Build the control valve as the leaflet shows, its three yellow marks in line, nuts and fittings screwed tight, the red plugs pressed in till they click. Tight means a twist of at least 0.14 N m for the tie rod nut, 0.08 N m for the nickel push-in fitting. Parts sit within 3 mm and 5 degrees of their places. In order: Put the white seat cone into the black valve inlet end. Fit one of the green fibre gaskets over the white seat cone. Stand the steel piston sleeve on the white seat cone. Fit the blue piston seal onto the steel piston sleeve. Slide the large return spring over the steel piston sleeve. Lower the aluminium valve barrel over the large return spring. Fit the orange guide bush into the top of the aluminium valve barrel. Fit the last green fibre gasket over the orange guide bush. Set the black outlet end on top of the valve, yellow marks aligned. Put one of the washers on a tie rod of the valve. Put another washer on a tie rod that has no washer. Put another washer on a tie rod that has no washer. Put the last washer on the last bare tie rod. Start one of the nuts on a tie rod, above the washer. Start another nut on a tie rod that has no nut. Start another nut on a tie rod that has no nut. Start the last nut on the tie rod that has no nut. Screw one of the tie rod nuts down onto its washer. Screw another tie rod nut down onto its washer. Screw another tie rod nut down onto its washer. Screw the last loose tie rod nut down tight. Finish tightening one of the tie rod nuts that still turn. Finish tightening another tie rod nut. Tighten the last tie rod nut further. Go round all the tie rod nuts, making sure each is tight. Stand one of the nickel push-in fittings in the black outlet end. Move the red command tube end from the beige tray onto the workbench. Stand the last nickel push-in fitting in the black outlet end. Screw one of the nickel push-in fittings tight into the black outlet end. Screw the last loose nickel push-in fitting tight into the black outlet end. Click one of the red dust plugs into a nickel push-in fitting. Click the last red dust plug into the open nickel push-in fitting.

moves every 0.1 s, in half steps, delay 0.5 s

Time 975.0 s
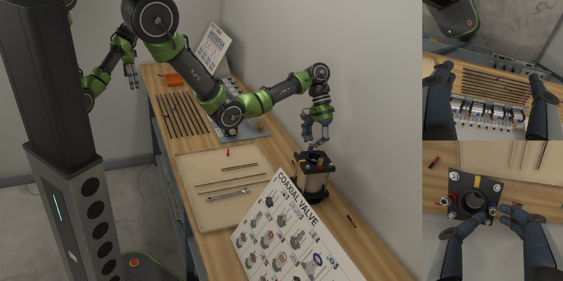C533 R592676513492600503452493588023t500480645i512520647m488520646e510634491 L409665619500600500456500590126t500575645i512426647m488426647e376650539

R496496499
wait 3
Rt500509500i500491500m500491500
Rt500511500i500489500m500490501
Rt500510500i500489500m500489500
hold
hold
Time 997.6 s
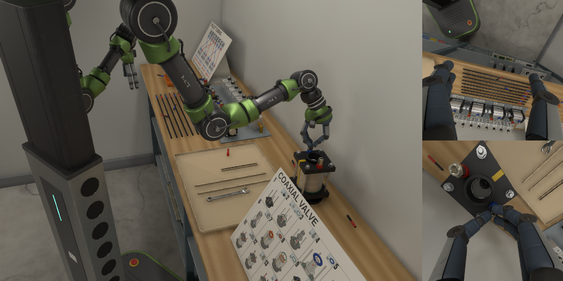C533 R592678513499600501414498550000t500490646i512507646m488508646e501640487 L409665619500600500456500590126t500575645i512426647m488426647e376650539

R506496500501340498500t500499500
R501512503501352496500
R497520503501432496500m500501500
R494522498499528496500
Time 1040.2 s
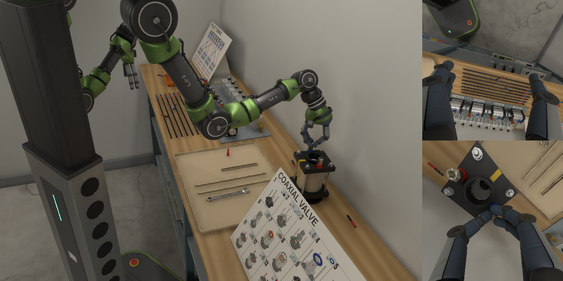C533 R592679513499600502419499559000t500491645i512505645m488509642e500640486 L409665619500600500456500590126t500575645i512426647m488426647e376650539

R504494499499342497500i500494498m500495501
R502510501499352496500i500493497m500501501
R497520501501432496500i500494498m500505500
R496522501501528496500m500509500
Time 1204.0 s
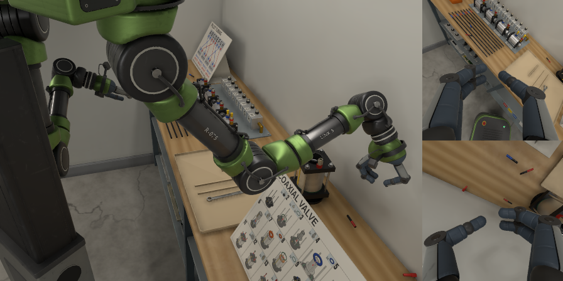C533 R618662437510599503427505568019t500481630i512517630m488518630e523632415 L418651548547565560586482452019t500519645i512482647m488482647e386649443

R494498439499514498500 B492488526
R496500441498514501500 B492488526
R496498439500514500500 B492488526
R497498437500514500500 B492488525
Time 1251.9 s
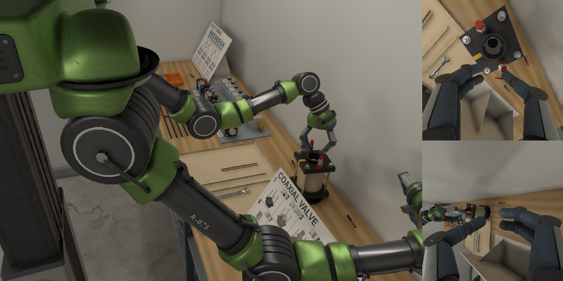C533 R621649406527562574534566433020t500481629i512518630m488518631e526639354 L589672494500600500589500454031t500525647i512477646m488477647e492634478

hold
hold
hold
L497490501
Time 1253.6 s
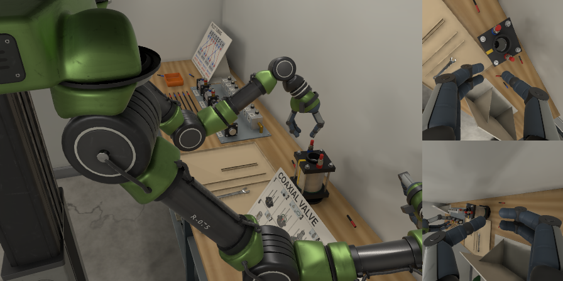C533 R621649406527561574534566433020t500481629i512518630m488518631e526639354 L576656496519598505588486455031t500525646i512477646m488477647e478646477

hold
hold
hold
hold
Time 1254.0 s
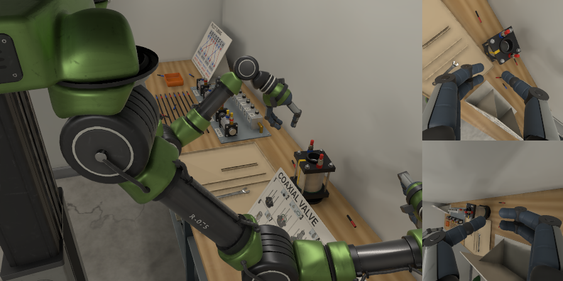C533 R620649406527561574534566433020t500481629i512518630m488518631e526639354 L560649497538592511584471455031t500525646i512477646m488477647e461655473

hold
hold
hold
hold
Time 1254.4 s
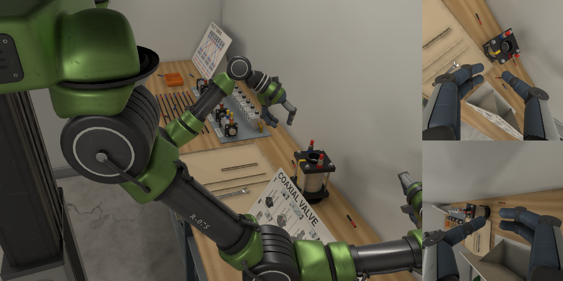C533 R621649406527562574534566433020t500481629i512518630m488518631e526639354 L558648498540591512584469455031t500525646i512477646m488477647e458656472

hold
hold
hold
hold
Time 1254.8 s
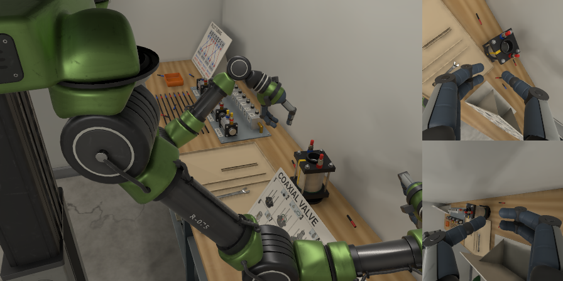C533 R621649406527562574534566433020t500481629i512518630m488518631e526639354 L558648498540591512584469455031t500525646i512477646m488477647e458656473

hold
hold
hold
hold
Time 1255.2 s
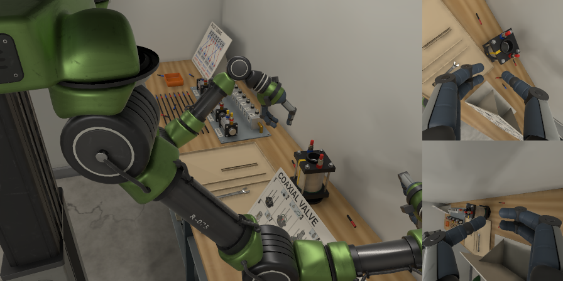C533 R621649406527562574534566433020t500481629i512518630m488518631e526639354 L558648498540591512584469455031t500525646i512477646m488477647e458656473

done
